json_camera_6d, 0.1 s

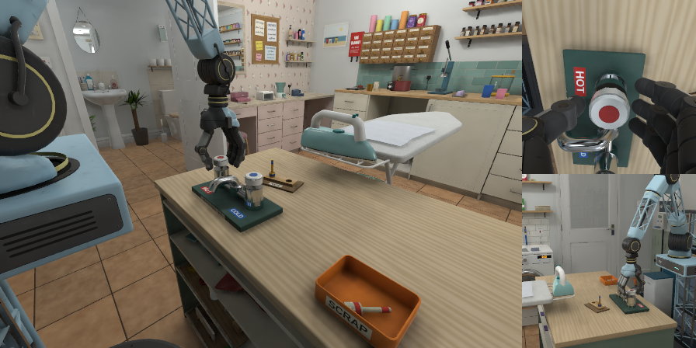R -132 -43 794, -2 92 38, 78 -23 58, 60, tips 0 -43 176, 30 41 178, 0 41 178, -30 40 178. Camera 386, -1 -92 -40
{"arm": {"position": [-0.132, -0.043, 0.794], "rotation": [-0.621, -0.311, 0.719, 0.783, -0.227, 0.578], "gripper": 0.060, "thumb": [0.000, -0.043, 0.176], "index": [0.030, 0.041, 0.178], "middle": [0.000, 0.041, 0.178], "ring": [-0.030, 0.040, 0.178]}}

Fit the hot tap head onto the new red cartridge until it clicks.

{"arm": {"position": [-0.131, -0.049, 0.793], "rotation": [-0.622, -0.312, 0.719, 0.783, -0.250, 0.569], "gripper": 0.061, "thumb": [0.000, -0.043, 0.175], "index": [0.030, 0.041, 0.178], "middle": [0.000, 0.041, 0.178], "ring": [-0.030, 0.040, 0.178]}}
